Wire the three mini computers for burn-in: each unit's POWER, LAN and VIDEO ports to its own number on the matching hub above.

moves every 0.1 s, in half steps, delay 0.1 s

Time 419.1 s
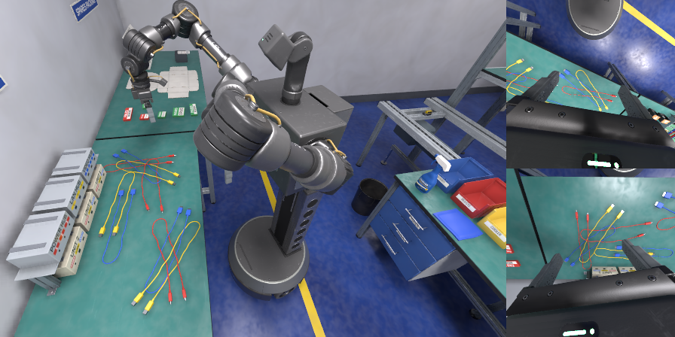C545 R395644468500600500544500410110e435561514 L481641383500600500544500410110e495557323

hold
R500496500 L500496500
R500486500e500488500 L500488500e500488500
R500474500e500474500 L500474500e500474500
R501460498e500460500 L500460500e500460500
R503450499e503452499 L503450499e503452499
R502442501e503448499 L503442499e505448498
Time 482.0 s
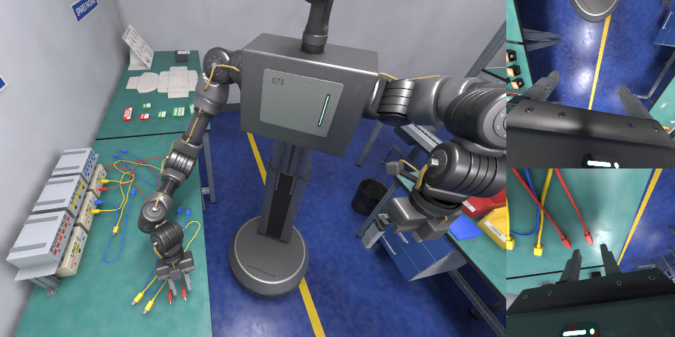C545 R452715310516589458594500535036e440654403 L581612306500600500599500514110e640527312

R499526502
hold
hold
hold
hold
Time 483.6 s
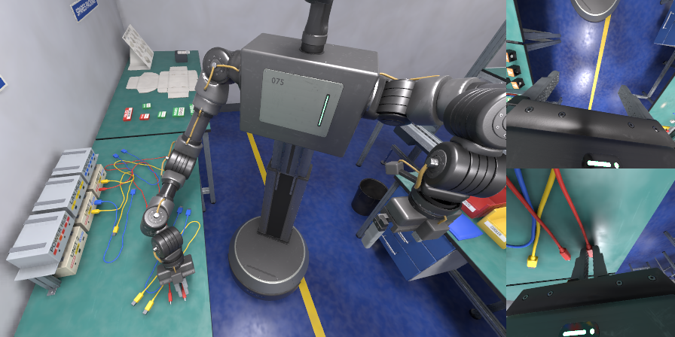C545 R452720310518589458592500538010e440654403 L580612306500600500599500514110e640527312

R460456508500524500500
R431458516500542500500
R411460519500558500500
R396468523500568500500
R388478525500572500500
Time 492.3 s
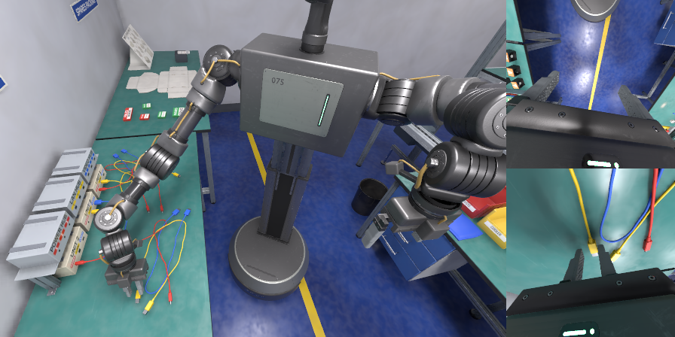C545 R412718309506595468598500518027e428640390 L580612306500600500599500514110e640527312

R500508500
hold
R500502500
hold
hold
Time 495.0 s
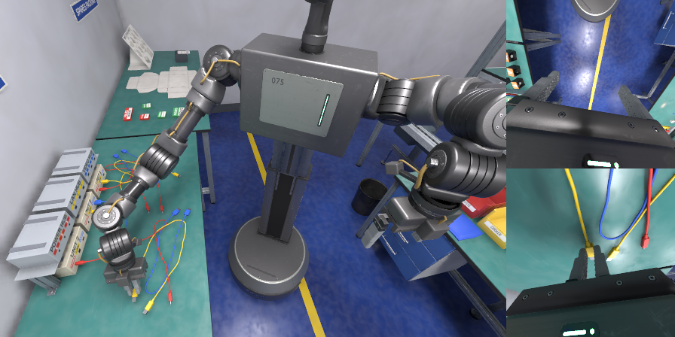C545 R412715309506595468598500518014e427640391 L580612306500600500599500514110e640527312

hold
hold
R500486500
R496472503500504500500
R480466512500516500500
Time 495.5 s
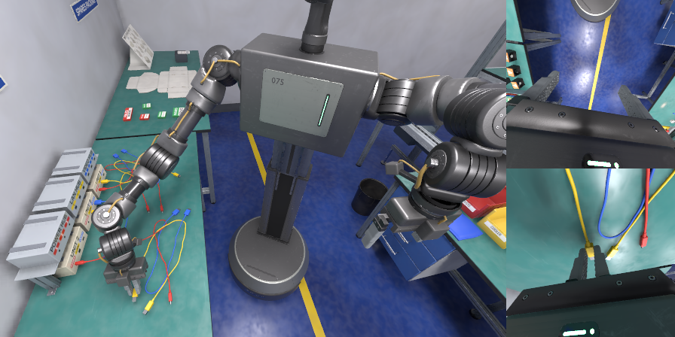C545 R412714309506595468598500518014e427640391 L580612305500600500599500514110e640527312

R462470525500532500500
R445478537500550500500
R433486542500566500500
R426494547500572500500
R421498552500574500500
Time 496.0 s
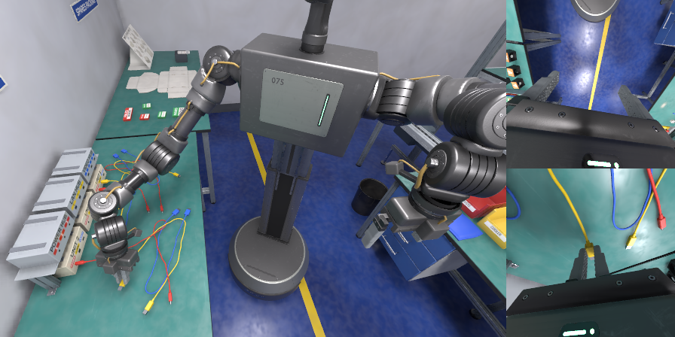C545 R401708316494595468598500480014e426643398 L580612306500600500599500513110e640527312

R420500555500574500500
R416502558501576503500
R416504558501574503500
R417508560502574501500
R420510558500574500500
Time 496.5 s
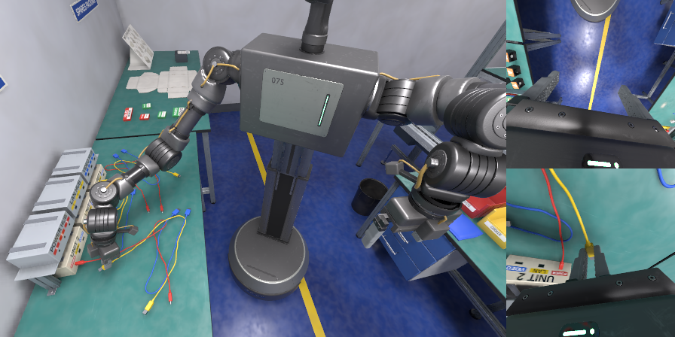C545 R381709330476595478567500426014e425646406 L580612306500600500599500514110e640527312

R424514555500572500500
R427520554501560503500
R431522550501544503500
R441524544501524503500
R453522534500510500500
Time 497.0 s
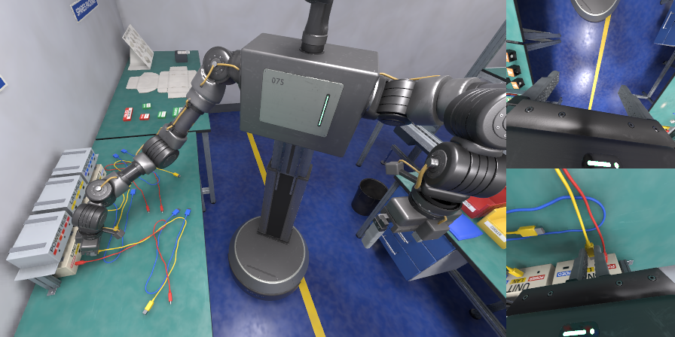C545 R363713343468595493523500403014e423645408 L580612305500600500599500514110e640527312

R472514519
R487504507
hold
hold
R494498499498500504500
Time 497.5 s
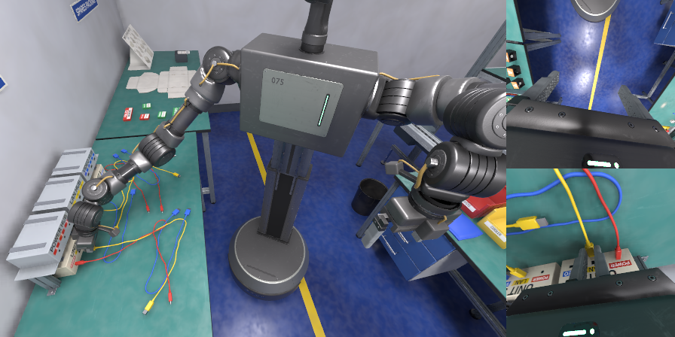C545 R358715347468595493521500402014e420642408 L580612306500600500599500514110e640527312

R486498497499500506500
R479498496
R480498494
R478498495
R478500495
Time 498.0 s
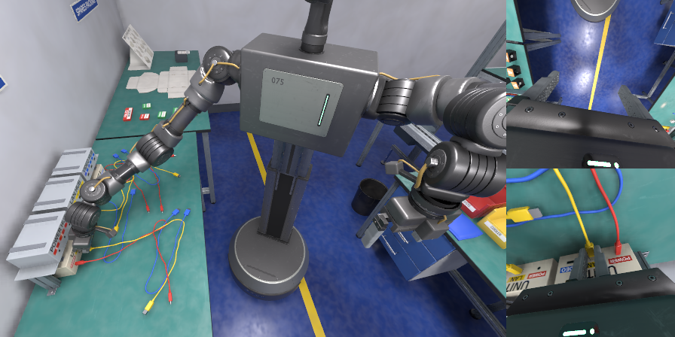C545 R354715346466594493522500402014e419641407 L580612306500600500599500514110e640527312

R474498493498500504500
R471498494497500505500
R474498493
R479498496
R495498497498500504500
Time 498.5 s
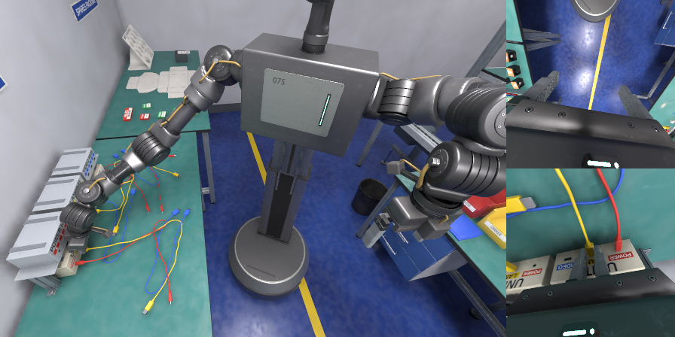C545 R351715345466594493522500402014e417637403 L581612306500600500599500514110e640527312

R504498500499500502500
R506498501
hold
hold
hold
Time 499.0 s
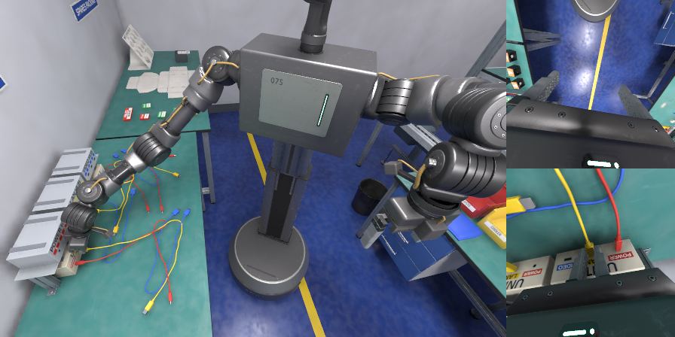C545 R351715345465593492522500402014e418639405 L580612305500600500599500513110e640527312

hold
R506498501501500498522
hold
hold
hold
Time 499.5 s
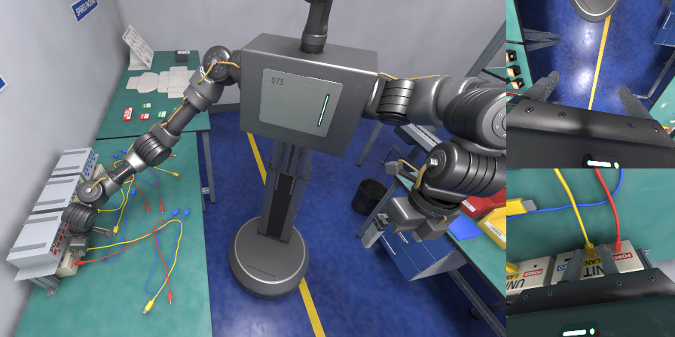C545 R352715345466594493522500402036e418639405 L580612306500600500599500514110e640527312

R502492501
R505480503
R514472512500492500500
R525472526498478499500
R536476544500458500500e503526576
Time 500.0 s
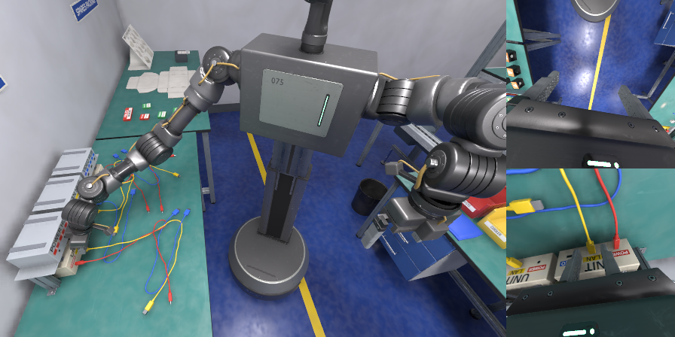C545 R355711347466594490527500404036e419642411 L580612305500600500599500514110e640527312

R544482554501440498500e501522589
R551490563501428498500e499516592
R554496569501424498500
R559500573501424498500
R560500576501424498500
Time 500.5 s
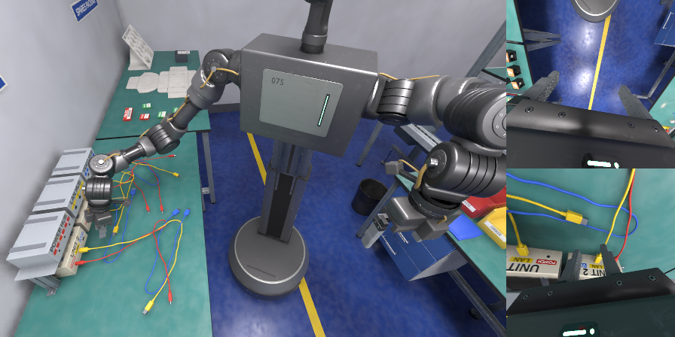C545 R366708361475594476570501429036e419646429 L580612306500600500599500513110e640527312

R561502577502424496500
R561504577502424496500
R561504577501424498500e481462589
R560504579501424498500e471444591
R560504576501424498500e467438580
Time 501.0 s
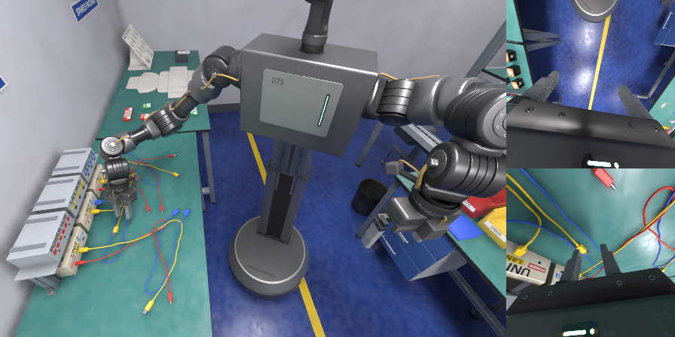C545 R380708379494594467599501484036e417642451 L580612306500600500599500514110e640527312

R559506573501424498500
R552506565501432498500
R543506556501444498500
R529506540501464498500
R517504520
